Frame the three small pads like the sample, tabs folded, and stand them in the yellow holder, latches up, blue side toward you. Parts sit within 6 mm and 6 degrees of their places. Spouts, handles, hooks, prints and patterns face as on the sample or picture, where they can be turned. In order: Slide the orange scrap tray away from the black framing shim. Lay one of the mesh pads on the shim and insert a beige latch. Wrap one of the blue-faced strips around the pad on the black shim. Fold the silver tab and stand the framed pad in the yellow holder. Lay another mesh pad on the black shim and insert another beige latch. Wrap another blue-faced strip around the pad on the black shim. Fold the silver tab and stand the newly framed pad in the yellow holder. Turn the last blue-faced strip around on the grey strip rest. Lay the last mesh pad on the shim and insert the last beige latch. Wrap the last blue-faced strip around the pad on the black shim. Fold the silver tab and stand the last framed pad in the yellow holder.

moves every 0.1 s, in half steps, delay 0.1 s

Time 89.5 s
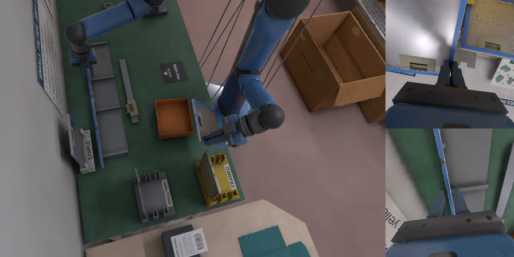C565 R412761425495600499596505528024e481683468 L535713329420559485522505403009e577716408

R500500500 L560502410484492545500
L560508410484492545500
L554514416485492543500
L546516425488492536500
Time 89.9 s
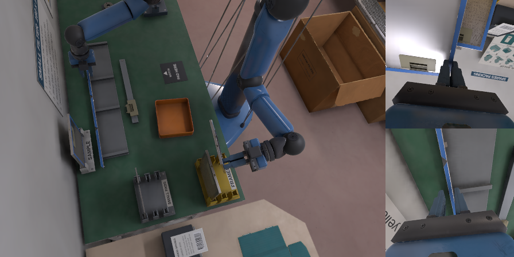C565 R412762425495600499596505527024e479681467 L549713309407525475526501403009e580716398

L533514443492494527500
L521510463494496519500
L511506483497498511500
hold
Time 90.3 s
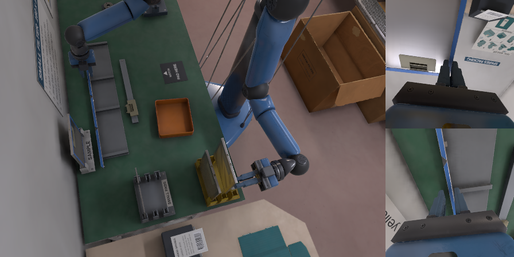C565 R412762424495600499596505527024e479681467 L557716296405502470530500405009e584715389

hold
hold
hold
R501512502500502500500 L502508499501498502500
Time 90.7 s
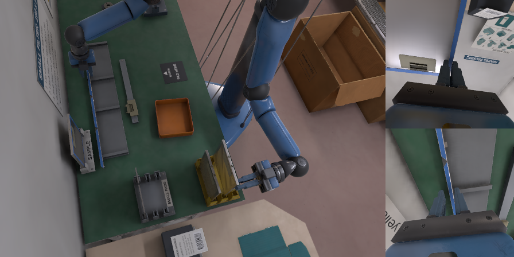C565 R412762425495600499596505527024e479681467 L557716296405500469531500405009e584715388

R501524506 L503518501501496502500
R500526504 L503526501
R499520503498502501476 L500532500
R500510500 L500538500
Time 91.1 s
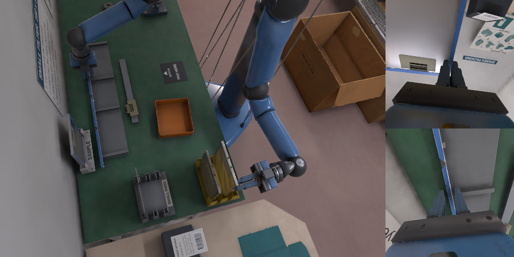C565 R412766425495600499596505527024e478679466 L558720296405499468532500405009e584715389

R500504500500500500500 L500542500
R500498500 L503542501
L503538501
L500528500
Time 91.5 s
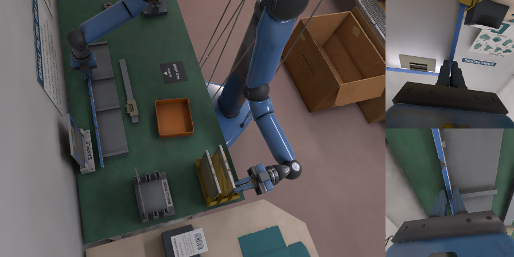C565 R412767425495600498596505526012e477678466 L558728295405499468532500405009e584715388

L500520500
hold
hold
hold
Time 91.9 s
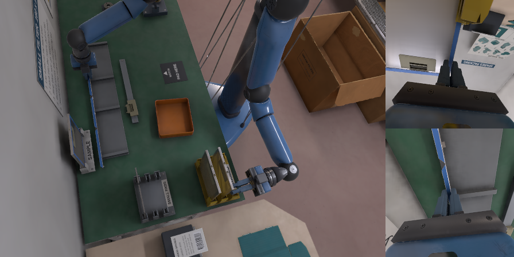C565 R412767425495600498596505526009e477678466 L558733295405499468532500405009e585714387

R502480499 L500502500500500500515
R509462500498502501500
R524464503495506503500
R541472505492510502500
